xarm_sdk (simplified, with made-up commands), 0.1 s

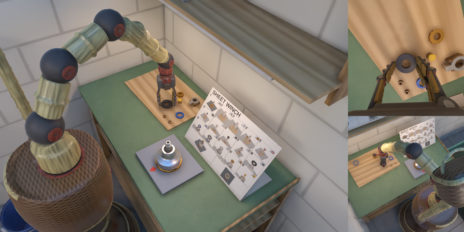R 624 237 41, 1 0 -100, 95 -33 0, 63. Base. Camera 128 -777 1104, 33 61 -72, 88 -47 0
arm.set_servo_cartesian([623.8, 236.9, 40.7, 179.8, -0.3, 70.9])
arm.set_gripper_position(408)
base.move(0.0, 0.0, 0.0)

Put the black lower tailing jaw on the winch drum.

arm.set_servo_cartesian([611.6, 211.8, 70.4, 179.9, -0.1, 70.9])
arm.set_gripper_position(357)
